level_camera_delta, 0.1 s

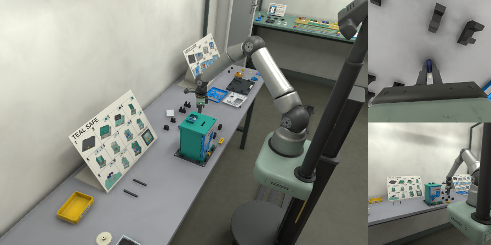R 123 973 1368, 0 100 0, 3 0 100, 12. Camera 989, 2 61 79, 100 -3 0

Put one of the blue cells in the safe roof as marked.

R500496500500500500488
